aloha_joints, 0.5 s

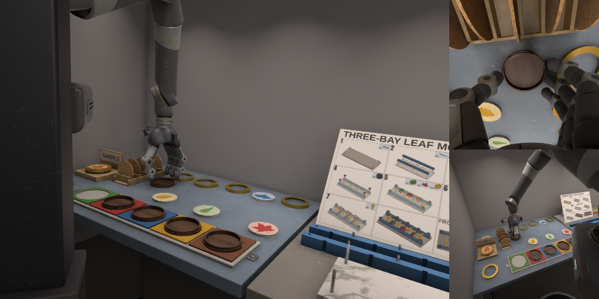R joints 50 58 23 95 -46 40 40, 542 -303 44, 0 0 -100, 56 -83 0, 72, tips 0 -49 175, 30 47 178, 0 46 178, -30 46 178. Torso joints 920. Base. Camera -583 -176 358, 94 -30 -19, -29 -95 7
[0.864, 1.019, 0.402, 1.656, -0.811, 0.700, 0.695, 0.47, 0.000, -0.049, 0.175, 0.030, 0.047, 0.178, 0.000, 0.046, 0.178, -0.030, 0.046, 0.178, 0.920, 0.000, 0.000, 0.000]

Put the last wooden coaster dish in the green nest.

[0.860, 1.035, 0.393, 1.648, -0.812, 0.685, 0.700, 0.43, 0.000, -0.045, 0.175, 0.030, 0.044, 0.178, 0.000, 0.043, 0.178, -0.030, 0.044, 0.178, 0.920, 0.000, 0.000, 0.000]
